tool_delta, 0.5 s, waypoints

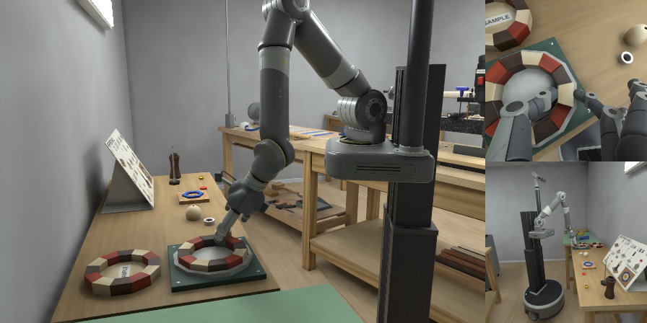R -63 422 984, -50 83 23, 30 -8 95, 27, tips 0 -27 176, 30 113 166, 0 23 178, -30 113 166. Base. Camera 1366, 0 22 98, 100 2 0

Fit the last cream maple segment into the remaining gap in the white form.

R491500512500500500486t500502499i500500500m500498500r500500500 B500500500
